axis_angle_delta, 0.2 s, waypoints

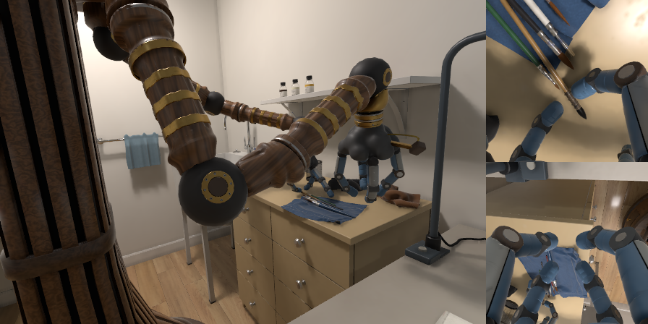R 575 -404 284, 21 14 -97, -69 72 -5, 40, tips 0 -30 179, 30 0 179, 0 30 178, -30 0 179. L 721 -9 159, 0 0 -100, -100 -6 0, 22, tips 0 21 163, 146 0 158, 0 -20 163, -142 0 161. Base. Camera 0 -781 494, 48 86 -18, 86 -50 -7

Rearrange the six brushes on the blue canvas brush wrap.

right position: 0.0 0.0 0.0; gripper: 4.0; thumb: 0.0 -0.1 0.0; index: 0.0 0.0 0.0; middle: 0.0 0.0 0.0; ring: 0.0 0.0 0.0
left position: 0.0 -0.1 -0.8; rotation: -0.05 -0.95 -0.30 0.1; gripper: 2.2; thumb: 0.0 0.0 0.0; index: 0.0 0.0 0.0; middle: 0.0 0.0 0.0; ring: -0.4 0.0 -0.4
base: 0.0 0.0 0.0
